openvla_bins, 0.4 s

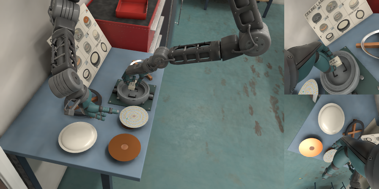R -123 74 865, 83 35 43, -53 25 81, 96, tips 15 -12 123, 21 106 124, 4 106 125, -13 107 122. L -44 -56 1141, -14 69 71, 97 25 -6, 24, tips 15 -29 124, 23 -68 125, 6 -68 125, -10 -42 59. Base. Camera 825, 5 -72 -69

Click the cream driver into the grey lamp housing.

128 128 128 128 128 128 255 128 128 128 128 128 128 128 128 128 128 128 128 132 137 130 127 125 125 25 129 126 126 128 129 128 128 129 128 128 128 127 128 128 128
